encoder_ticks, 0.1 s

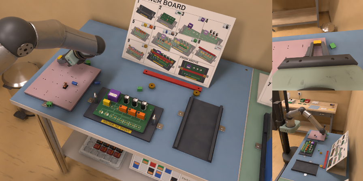R joints 31 56 18 80 35 70 51, 616 -34 20, -2 79 -62, 100 2 0, 25. Torso joints 503. Base. Camera -4 -616 760, 61 22 -76, 40 -91 6
2402,2684,2256,2953,2451,2849,2634,25,503,0,0,2048

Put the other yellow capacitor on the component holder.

2403,2687,2257,2949,2452,2854,2635,40,503,0,0,2048
